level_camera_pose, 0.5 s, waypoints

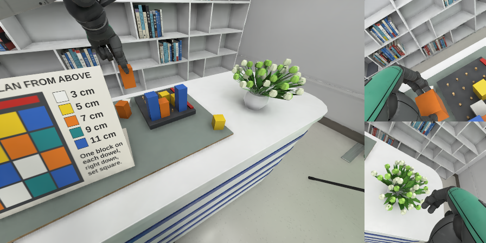R 467 -13 336, -1 100 -1, -20 1 98, 63, tips 15 8 125, 24 86 126, 6 85 125, -10 40 66, -21 39 59. L -194 153 453, 19 98 8, 45 -1 -89, 35, tips 15 -21 124, 23 -71 125, 6 -71 125, -10 -43 56, -22 -42 51. Base. Head 0 22. Camera 390, 0 66 75, 100 0 0
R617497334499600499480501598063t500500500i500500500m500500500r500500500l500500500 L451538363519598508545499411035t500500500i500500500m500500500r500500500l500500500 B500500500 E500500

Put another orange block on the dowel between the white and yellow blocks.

Rr500500499l501500499 L482539376518598510549500413019t502481496i499509498m500508497
